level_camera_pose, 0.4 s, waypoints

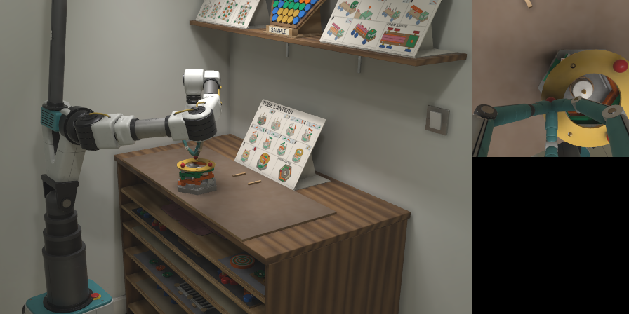R -159 734 2250, 0 100 0, -41 0 -91, 0, tips 0 -4 199, 6 4 199, -4 4 200. Base. Camera 863, 0 32 95, 100 0 0
R460683813500600500459500409000t500500500i500500500m500500500 B500500500

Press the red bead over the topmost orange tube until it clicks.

R460688812500600500459500409000t500508497i491495497m510493496
